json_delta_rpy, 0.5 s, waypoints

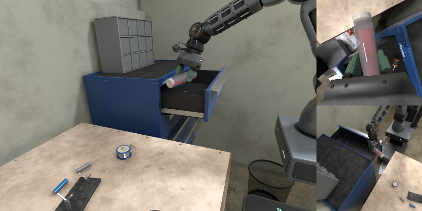R 560 -19 239, 29 30 -91, 94 -28 20, 44. Camera 322 720 407, 42 -84 -36, -90 -43 -5

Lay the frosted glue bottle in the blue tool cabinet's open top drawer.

{"arm": {"position": {"x": 17.3, "y": -114.9, "z": -16.8}, "rotation": {"roll": 3.4, "pitch": 4.3, "yaw": -2.3}, "grip": 0.41}}
